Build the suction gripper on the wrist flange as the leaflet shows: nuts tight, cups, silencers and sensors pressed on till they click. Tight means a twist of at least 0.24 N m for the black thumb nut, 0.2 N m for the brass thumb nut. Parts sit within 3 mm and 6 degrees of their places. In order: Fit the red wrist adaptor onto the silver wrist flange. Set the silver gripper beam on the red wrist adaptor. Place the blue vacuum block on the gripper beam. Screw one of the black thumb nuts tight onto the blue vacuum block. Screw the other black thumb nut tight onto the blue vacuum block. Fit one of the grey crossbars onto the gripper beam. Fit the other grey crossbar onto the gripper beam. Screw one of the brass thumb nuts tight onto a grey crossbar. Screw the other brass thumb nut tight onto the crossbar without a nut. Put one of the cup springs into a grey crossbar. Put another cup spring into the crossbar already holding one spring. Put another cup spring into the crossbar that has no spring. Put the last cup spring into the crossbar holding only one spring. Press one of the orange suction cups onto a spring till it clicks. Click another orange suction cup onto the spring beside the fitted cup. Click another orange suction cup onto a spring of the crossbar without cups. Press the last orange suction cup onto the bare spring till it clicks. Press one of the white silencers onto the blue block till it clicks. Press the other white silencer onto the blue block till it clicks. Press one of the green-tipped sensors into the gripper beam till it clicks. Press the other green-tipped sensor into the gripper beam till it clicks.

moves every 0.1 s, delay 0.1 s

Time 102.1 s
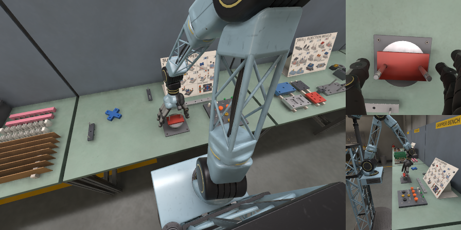C554 R502664362505597476404499473141t500416679i530595676m500581681r470595677e532506314 E483554

Rm500507498
hold
R501497500t500501499i500497500m500498499r500497500
R502485501t500505500i500494500m500493500r500494500
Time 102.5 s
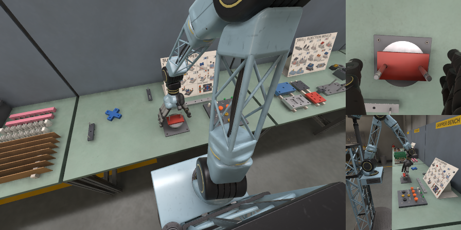C554 R502664362505597476404499473152t500408676i530591678m500590678r470591678e533506314 E483554

R503473505501502500500t500508500i500492500m500490500r500492500
R507468511502510500500t500509500i500491500m500490500r500491500
R513469519503520500500t500510500i500490500m500490500r500490500
R519467528504529500500t500509500i500490500m500490500r500490500
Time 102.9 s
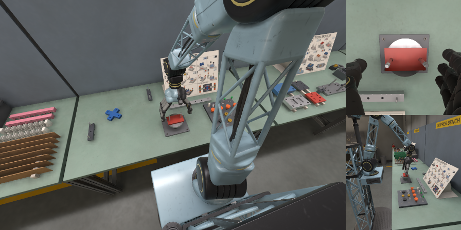C554 R504653365503598478402499483137t500418676i530580678m500578678r470580678e534504307 E483554

R522463533504533500500t500507500i500489500m500490500r500490500
R523461536505534499500t500506500i500489500m500489500r500489500
R523462536505534498500t500506499i500489500m500489500r500489500
R523462535504535498500t500507499i500489500m500489500r500489500
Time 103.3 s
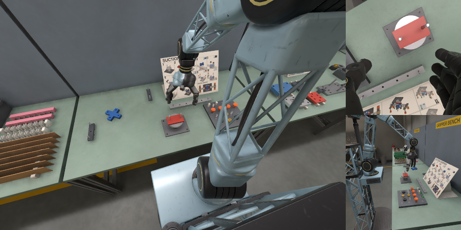C554 R513638379495599486404499529115t500427677i530566678m500565678r470566678e537502298 E483554

R523462535504535497500t500508499i500489500m500489500r500489500
R523462536504534496500t500509500i500489500m500489500r500489500
R522463535504534496500t500510500i500489500m500488500r500488500
R521467534503535496500t500510500i500489500m500488500r500488500
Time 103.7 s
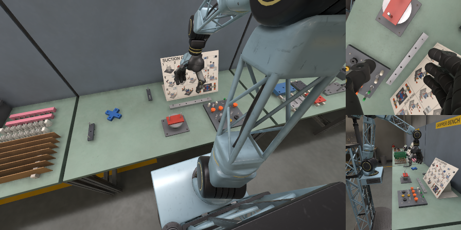C554 R523622394494600494431500572093t500435676i530553678m500551678r470553678e538501295 E483554

R520476531502534495500t500510500i500488500m500488500r500488500
R516495528502527495500t500510500i500488500m500489500r500489500
R512515523502519496500t500510500i500488500m500489500r500489500
R508533513501510498500t500511500i500495500m500495500r500495500
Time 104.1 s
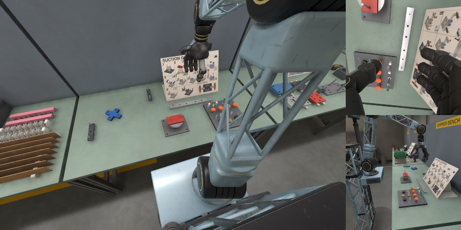C554 R531615407498600499468500595068t500447676i530539678m500537678r470539678e539502299 E483554

R504543506t500511500i500495500m500496500r500494500
R501547501t500512500i500497500m500498500
R500548500t500512500i500497500
R500548499t500503499i500497499m500497499r500497499
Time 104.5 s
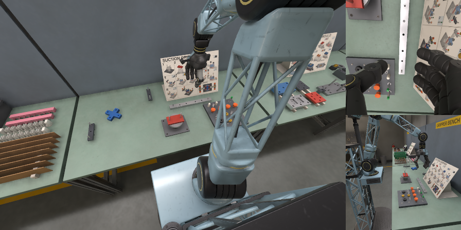C554 R532633409499600499474501597050t500459676i530533678m500532678r470532678e539504309 E483554

R500547499t500508498i500494499m500494499r500495499
R500547499t500502500i500499500m500500501r500500499
R500547499t500504500i500499500m500499500r500499500
R499547500t500501501i500503501m500503501r500502501
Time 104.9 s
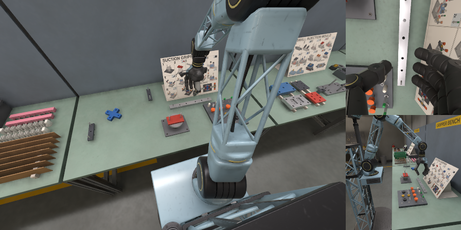C554 R532653409499600499474501597041t500465675i530529678m500529678r470530677e539508320 E483554

R499546500m500502500
R500540500i500502500
R500531499r500501500
R500516499
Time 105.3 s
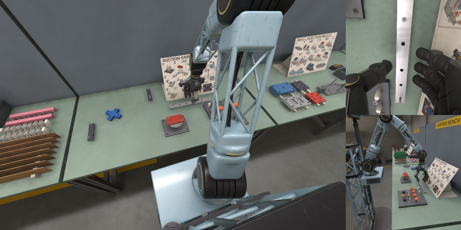C554 R532671409499600499474500596042t500466676i530531678m500531678r470531678e538514332 E483554

R500505499
hold
hold
R500510500
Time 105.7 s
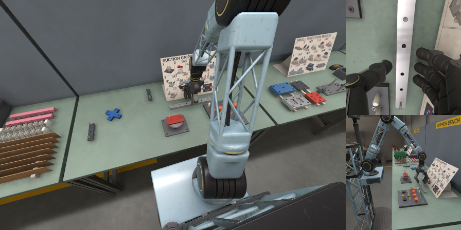C554 R532673409499600500474500596042t500466676i530532678m500532678r470532678e538516335 E483554

R500519500
R500520500500500499500
R500513500
R500506499
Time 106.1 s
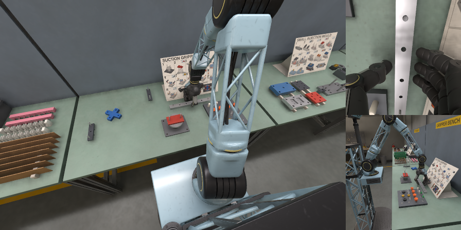C554 R532680409500600500474500596042t500466676i530532678m500532678r470532678e538518338 E483554

hold
hold
Rt500502500i500499500m500498500r500498500
Rt500505500i500495500m500495500r500495500
Rt500505500m500495500r500495500
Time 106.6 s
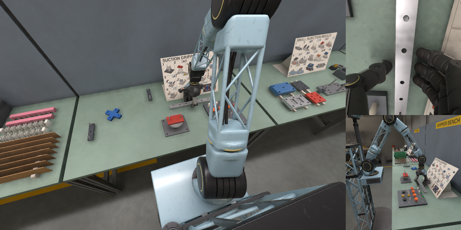C554 R532681409500600500474500596041t500467676i530531678m500531678r470531678e538519340 E483554

Rt500505500i500495500m500495500r500495500
Rt500505500i500495500m500495500r500495500
Rt500505500i500495500m500495500r500495500
Rt500502500i500495500m500495500r500495500
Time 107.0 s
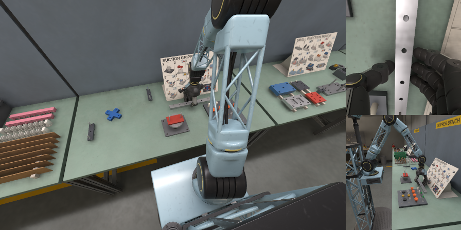C554 R532681409500600500474500596030t500472676i530526678m500525678r470525678e537519340 E483554

Ri500499500m500499500r500499500
Rt500510496i500496498m500495498r500495498
Rt500519493i500492497m500491497r500491497
R500498499t500526489i500488495m500487495r500487495
R500485500t500524490i500488496
R500470500t500524490i500487496m500486495r500487495
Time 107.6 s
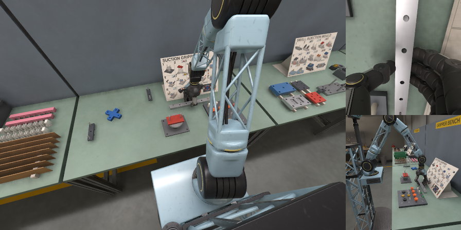C554 R532681408500600500474500596024t500475675i530523678m500523678r470523678e537519339 E483554

R498456497
R495449492
R489451483
R484458474500500500500
